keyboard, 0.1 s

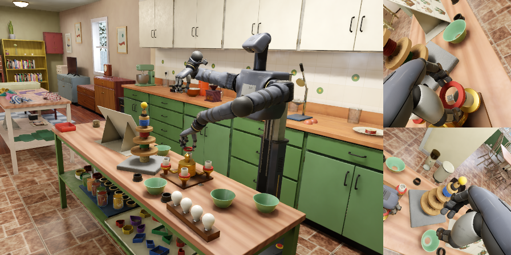R -41 221 1683, 0 100 0, -79 0 -61, 25, tips 15 27 125, 24 66 125, 6 67 125, -10 41 66, -22 39 59. L 0 527 1544, -1 100 0, 79 0 -61, 48, tips 16 -14 124, 24 -77 125, 6 -77 126, -10 -43 56, -22 -41 51. Base. Camera 663, 1 26 97, 100 -3 0

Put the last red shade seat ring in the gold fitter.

R> x1 L> f3 w1 x15
